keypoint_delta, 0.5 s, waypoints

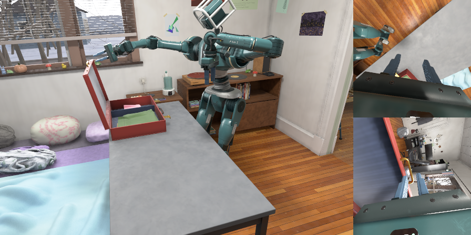R -514 205 1449, -93 26 -26, -25 -97 -8, 23. L 158 303 1143, 0 100 0, -56 0 -83, 59. Base. Camera 666, -2 40 92, 100 5 0

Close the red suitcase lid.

R439522484499496500501505501 L500500500 B500500500
